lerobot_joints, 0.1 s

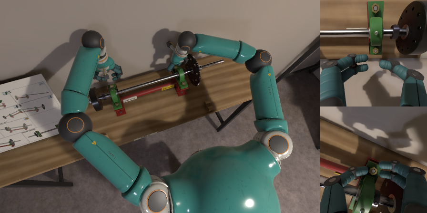R joints 129 51 -77 83 -89 88 -54, 620 -77 97, 25 2 -97, 42 -90 9, 22, tips 0 -20 130, 12 18 130, -12 19 131. L joints 142 63 -99 65 -66 96 115, 622 254 146, 0 -1 -100, 8 100 -1, 22, tips 0 20 129, 12 -19 131, -12 -18 130. Torso joints 336. Base. Camera 111 209 841, 39 -16 -91, -36 -93 1
{"right_j1.pos": 129.3, "right_j2.pos": 51.2, "right_j3.pos": -76.6, "right_j4.pos": 83.3, "right_j5.pos": -88.5, "right_j6.pos": 88.5, "right_j7.pos": -54.5, "right_grip.pos": 17, "right_thumb_x.pos": 0.0, "right_thumb_y.pos": -20.1, "right_thumb_z.pos": 129.8, "right_index_x.pos": 11.5, "right_index_y.pos": 18.4, "right_index_z.pos": 130.2, "right_middle_x.pos": -11.5, "right_middle_y.pos": 19.4, "right_middle_z.pos": 130.9, "left_j1.pos": 141.9, "left_j2.pos": 63.4, "left_j3.pos": -98.7, "left_j4.pos": 65.0, "left_j5.pos": -65.6, "left_j6.pos": 95.9, "left_j7.pos": 115.2, "left_grip.pos": 17, "left_thumb_x.pos": 0.0, "left_thumb_y.pos": 20.1, "left_thumb_z.pos": 129.1, "left_index_x.pos": 11.5, "left_index_y.pos": -19.1, "left_index_z.pos": 130.5, "left_middle_x.pos": -11.5, "left_middle_y.pos": -18.4, "left_middle_z.pos": 130.4, "t1.pos": 335.5, "forward.pos": 0.0, "left.pos": 0.0, "turn_left.pos": 0.0}

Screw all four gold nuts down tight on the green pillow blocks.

{"right_j1.pos": 128.6, "right_j2.pos": 51.3, "right_j3.pos": -76.7, "right_j4.pos": 83.8, "right_j5.pos": -88.9, "right_j6.pos": 87.8, "right_j7.pos": -54.3, "right_grip.pos": 17, "right_thumb_x.pos": 0.0, "right_thumb_y.pos": -20.0, "right_thumb_z.pos": 129.9, "right_index_x.pos": 11.5, "right_index_y.pos": 18.5, "right_index_z.pos": 130.0, "right_middle_x.pos": -11.5, "right_middle_y.pos": 19.2, "right_middle_z.pos": 131.2, "left_j1.pos": 142.0, "left_j2.pos": 63.4, "left_j3.pos": -98.7, "left_j4.pos": 65.0, "left_j5.pos": -65.6, "left_j6.pos": 95.9, "left_j7.pos": 115.2, "left_grip.pos": 17, "left_thumb_x.pos": 0.0, "left_thumb_y.pos": 20.2, "left_thumb_z.pos": 129.1, "left_index_x.pos": 11.5, "left_index_y.pos": -18.3, "left_index_z.pos": 130.5, "left_middle_x.pos": -11.5, "left_middle_y.pos": -18.7, "left_middle_z.pos": 130.5, "t1.pos": 335.6, "forward.pos": 0.0, "left.pos": 0.0, "turn_left.pos": 0.0}
